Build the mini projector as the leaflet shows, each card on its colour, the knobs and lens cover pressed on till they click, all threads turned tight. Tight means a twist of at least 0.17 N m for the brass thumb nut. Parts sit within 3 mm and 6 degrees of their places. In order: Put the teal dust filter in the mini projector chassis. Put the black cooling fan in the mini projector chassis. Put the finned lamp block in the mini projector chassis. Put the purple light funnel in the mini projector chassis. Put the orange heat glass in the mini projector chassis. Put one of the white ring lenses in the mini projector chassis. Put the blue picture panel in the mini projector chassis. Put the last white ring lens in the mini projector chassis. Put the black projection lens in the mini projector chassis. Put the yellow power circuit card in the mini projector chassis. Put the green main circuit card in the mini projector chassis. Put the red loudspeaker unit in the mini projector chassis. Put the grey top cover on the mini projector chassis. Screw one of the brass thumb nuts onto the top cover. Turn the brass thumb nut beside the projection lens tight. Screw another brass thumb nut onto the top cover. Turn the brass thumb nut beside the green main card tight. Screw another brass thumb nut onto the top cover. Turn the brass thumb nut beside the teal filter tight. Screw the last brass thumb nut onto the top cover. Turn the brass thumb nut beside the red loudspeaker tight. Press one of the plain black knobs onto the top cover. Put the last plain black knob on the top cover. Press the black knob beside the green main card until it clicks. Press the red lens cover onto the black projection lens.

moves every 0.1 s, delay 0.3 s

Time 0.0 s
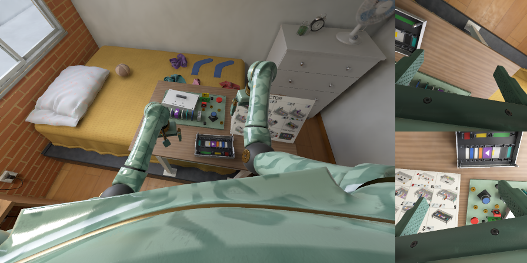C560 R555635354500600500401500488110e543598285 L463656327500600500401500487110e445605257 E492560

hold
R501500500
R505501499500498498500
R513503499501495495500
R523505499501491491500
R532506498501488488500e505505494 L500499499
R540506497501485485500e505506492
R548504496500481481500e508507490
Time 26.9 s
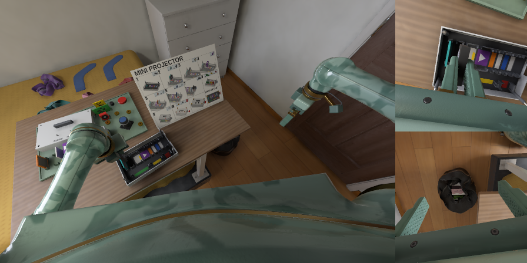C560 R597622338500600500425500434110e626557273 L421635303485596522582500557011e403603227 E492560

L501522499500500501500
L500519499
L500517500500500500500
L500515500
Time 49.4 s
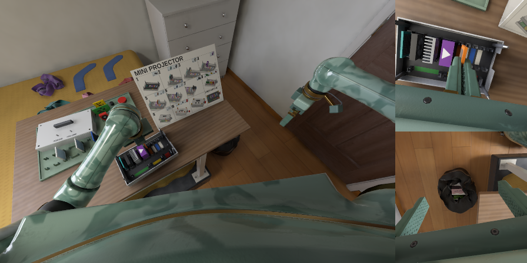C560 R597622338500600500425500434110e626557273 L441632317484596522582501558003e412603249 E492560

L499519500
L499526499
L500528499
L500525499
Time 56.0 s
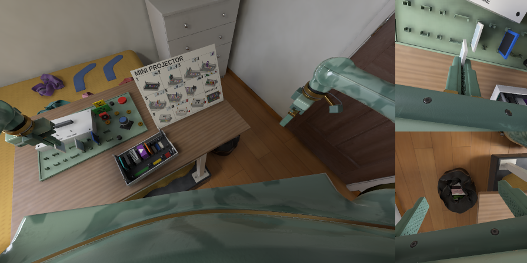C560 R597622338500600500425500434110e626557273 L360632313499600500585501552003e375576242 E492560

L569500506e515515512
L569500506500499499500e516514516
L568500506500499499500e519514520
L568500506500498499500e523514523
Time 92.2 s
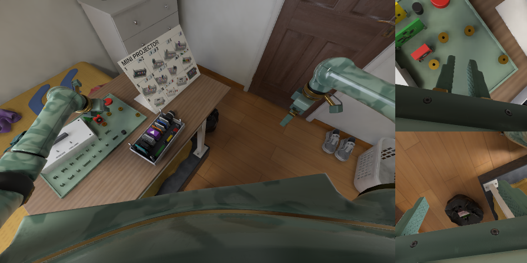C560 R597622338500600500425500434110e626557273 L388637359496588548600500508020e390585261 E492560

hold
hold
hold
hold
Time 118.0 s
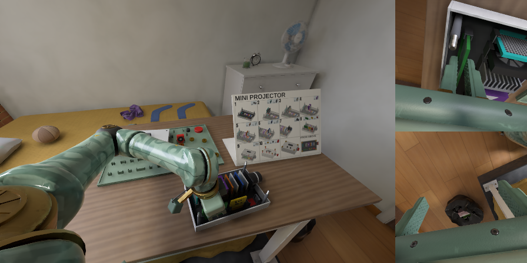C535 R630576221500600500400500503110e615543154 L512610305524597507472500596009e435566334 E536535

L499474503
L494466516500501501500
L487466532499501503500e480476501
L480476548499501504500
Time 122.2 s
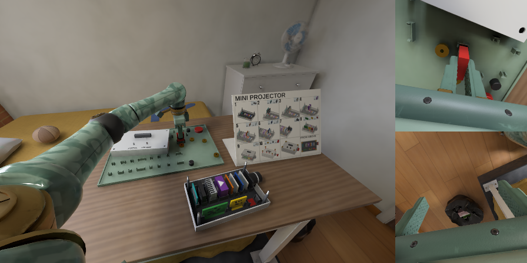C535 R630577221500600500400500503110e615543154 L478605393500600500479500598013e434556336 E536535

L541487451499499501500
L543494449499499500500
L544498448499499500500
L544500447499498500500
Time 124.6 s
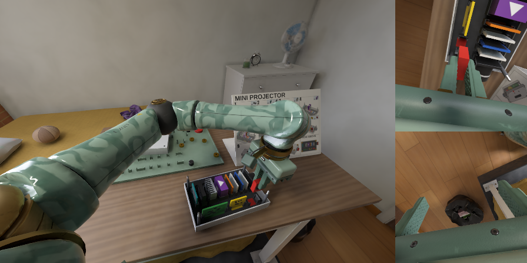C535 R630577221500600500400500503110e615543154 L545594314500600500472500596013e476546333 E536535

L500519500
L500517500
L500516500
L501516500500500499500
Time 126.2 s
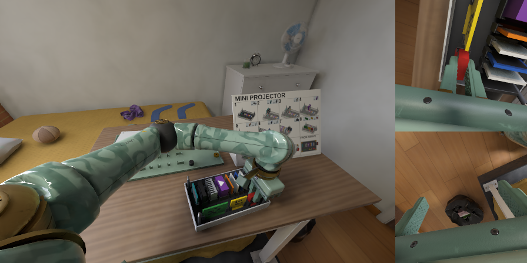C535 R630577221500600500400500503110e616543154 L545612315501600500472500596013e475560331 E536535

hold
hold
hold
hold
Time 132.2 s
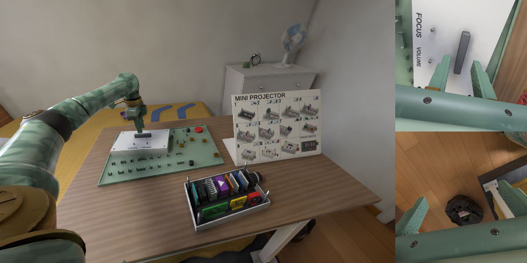C535 R630577221500600500400500503110e615543154 L432598392500600500492500600033e405549325 E536535

L500508500
hold
L500499499
L500500499500500500467
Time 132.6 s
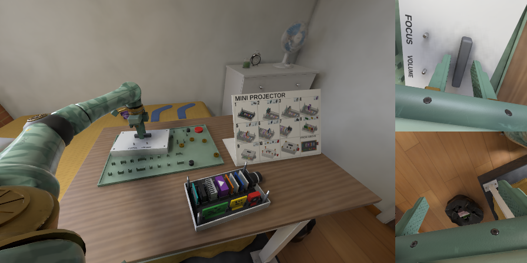C535 R630577221500600500400500503110e615543154 L432607392500600500492500600033e405552325 E536535

hold
hold
hold
hold
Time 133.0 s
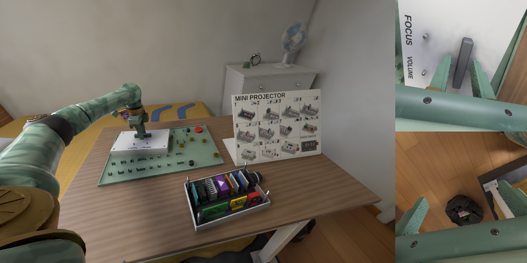C535 R630577221500600500400500503110e615543154 L432607392500600500492500600015e405552325 E536535

hold
L500487500
L501473499
L506460495
L514456489500499500500
L525462480500498500500
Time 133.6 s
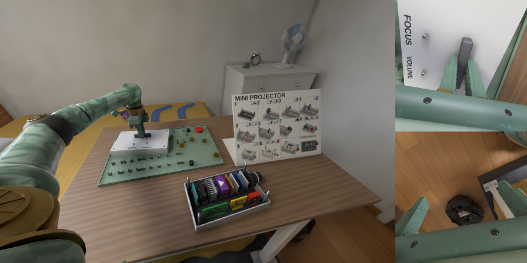C535 R630577221500600500400500503110e615543154 L432605392500600500492500600013e405552325 E536535

L536473472500497500500
L542485467499497500500
L545491465499497500500
L545496465499497500500
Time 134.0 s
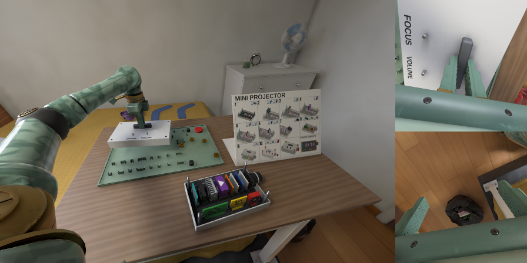C535 R630577221500600500400500503110e615543154 L438589388500600500491500600013e404547325 E536535

L546498465499497499500
L546500465499498499500
L545500464499498500500
L545500464499497500500
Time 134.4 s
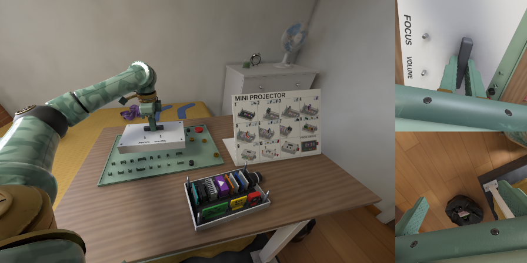C535 R630577221500600500400500503110e615543154 L456585374499600501486499599013e405546325 E536535

L546499465499497499500
L546499465500497499500
L545499465500497500500
L545499465
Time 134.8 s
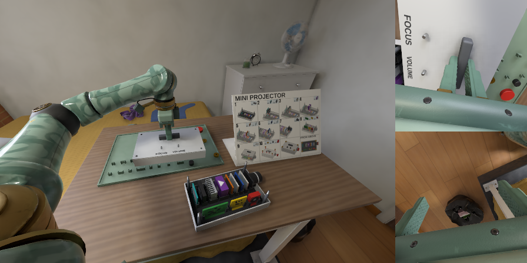C535 R630577221500600500400500503110e615543154 L474585360499600500482500598013e411546329 E536535

L545499465499498500500
L545499465499497499500
L544499465500497499500
L541499467500497500500
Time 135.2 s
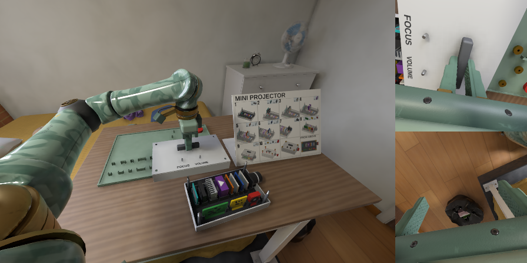C535 R630577221500600500400500503110e615543154 L493585345499600501478499598013e424546335 E536535

L538499470500498500500
L530499477
L522499483500499499500
L511498491
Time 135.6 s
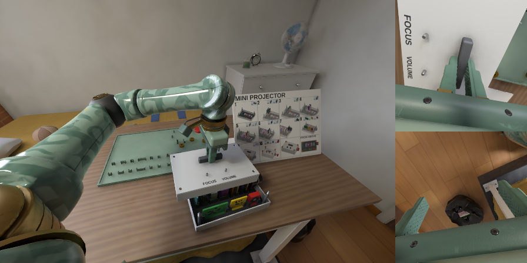C535 R630577221500600500400500503110e615543154 L512585331499600500474499596013e441543338 E536535

L504499496
hold
hold
L499506500
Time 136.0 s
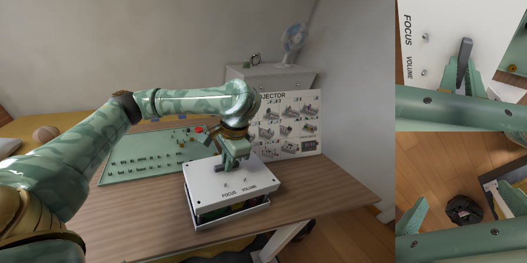C535 R630577221500600500400500503110e615543154 L521585323500600501472499596013e452542338 E536535

L499514500
L499520500e499518499
L499520499499500500500
L499517499
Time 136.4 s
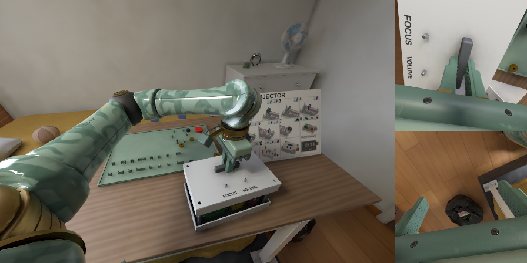C535 R630577221500600500400500503110e615543154 L522586323500600500472500596013e452543338 E536535

L499513499
L500510500
L500508500
L500507499
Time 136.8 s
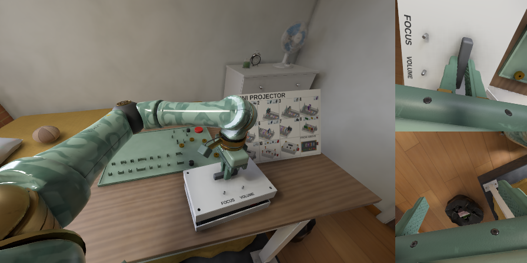C535 R630577221500600500400500503110e615543154 L521595323500600499472500596013e451549338 E536535

L499506499
L500504500
L500501500
hold
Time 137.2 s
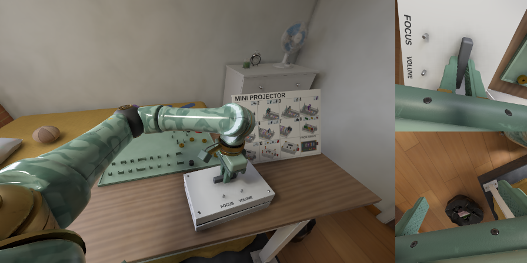C535 R630577221500600500400500503110e615543154 L521599323500600500472500596013e451552338 E536535

hold
hold
L500501500
L500504500
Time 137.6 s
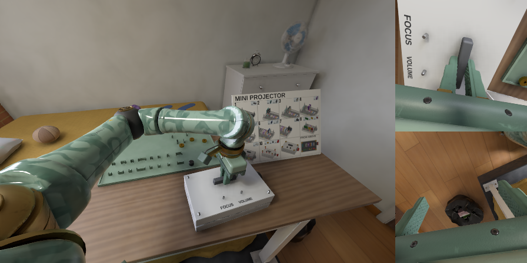C535 R630577221500600500400500503110e615543154 L521600323500600500472500596013e451553338 E536535

hold
hold
hold
L499501500500500501515
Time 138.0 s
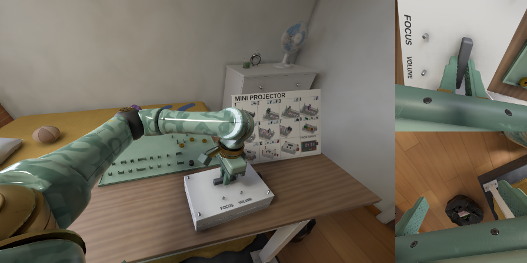C535 R630577221500600500400500503110e615543154 L522601323500600500472500596013e451554338 E536535

hold
hold
hold
L500493500
L500482501
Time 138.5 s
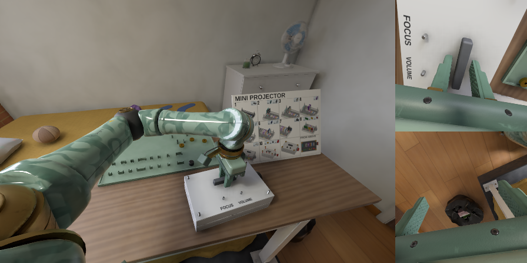C535 R630577221500600500400500503110e615543154 L521602324500600500472500596028e451554337 E536535

L498475512500493500500
L494476530500481500500
L490484547500470500500
L488492558500465500500e487494501
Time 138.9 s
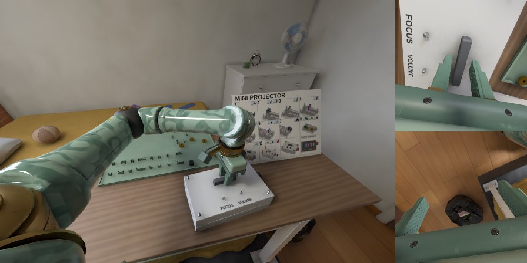C535 R630577221500600500400500503110e615543154 L521598324500600500472500596028e451552338 E536535

L487498562500463500509
L487500563500463500500
L487499564501463500500
L487499563502463500500
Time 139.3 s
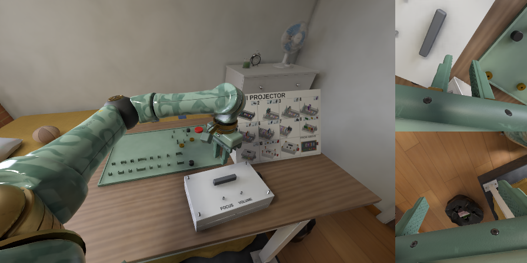C535 R630577221500600500400500503110e615543154 L518591341500600499439500579028e447545338 E536535

L488501563502463500500
L489503562501464500500
L490510554501466500500
L492521541501470500500
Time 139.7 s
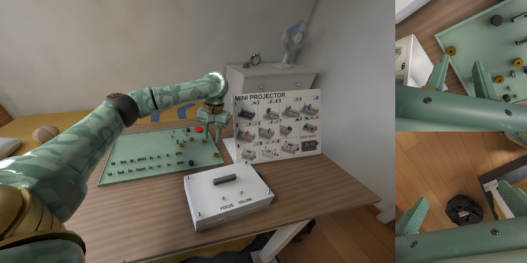C535 R630576221500600500400500503110e615543154 L513591368500600499407500536037e448543339 E536535

L494528526502476500500
L497528513502481500500
L499521504501488500500
L500510501501495500500
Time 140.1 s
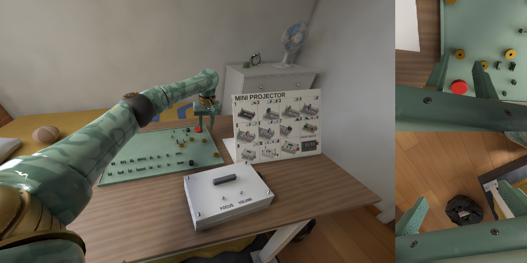C535 R630576221500600500400500503110e615543154 L509595390500600498401500488037e460544338 E536535

hold
hold
L500500499500500500500
L500504499
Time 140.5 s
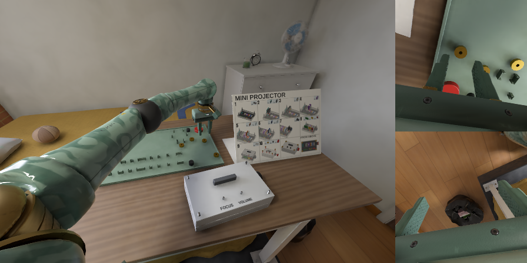C535 R630576221500600500400500503110e615543154 L508604393500600499405500469037e463547337 E536535

L500512500
L500520500
L500524500
L500521500
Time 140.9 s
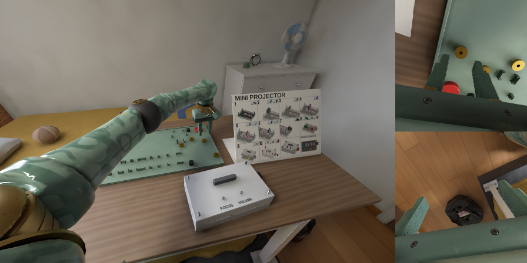C535 R630576221500600500400500503110e615543154 L508604393500600500405500469037e463548337 E536535

L500517499
L499511499
hold
hold
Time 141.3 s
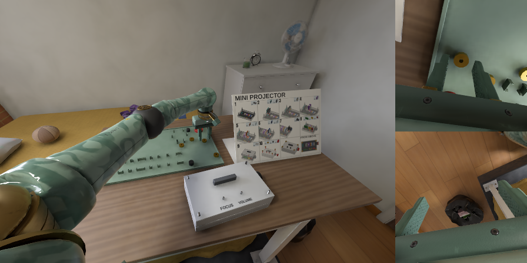C535 R630576221500600500400500503110e615543154 L508613393500600500405500469037e465552336 E536535

L500499500
L500499500500500500463
hold
hold
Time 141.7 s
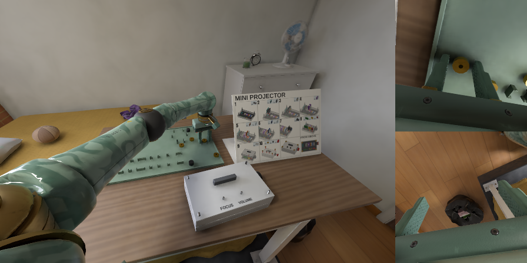C535 R630576221500600500400500503110e615543154 L508616393500600500405500469037e465553336 E536535

hold
hold
hold
L500487499
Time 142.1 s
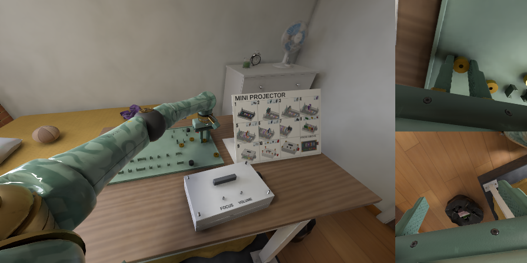C535 R630576221500600500400500503110e615543154 L508616393500600500405500469023e465553336 E536535

L500473498
L501459493500501500500
L503451485500502500500
L507452470500503500500
L510461455499504500500e471480503
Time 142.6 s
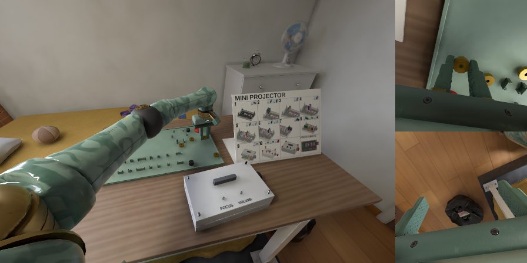C535 R630576221500600500400500503110e615543154 L508609393500600500405500469023e463551336 E536535

L513475443499504500500
L515487437499504500500
L517496436499504501500
L522499439498504501500
